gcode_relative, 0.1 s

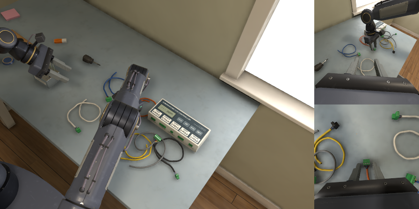R 556 1 16, -38 2 -93, 8 100 0, 35. L 485 207 217, 44 -63 -64, -82 -58 0, 46. Camera 53 -392 969, 55 27 -79, 55 -83 9

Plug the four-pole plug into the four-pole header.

T1 G91 G1 X0.0 Y0.0 Z0.0 A0.0 B0.0 C0.0 S0.0
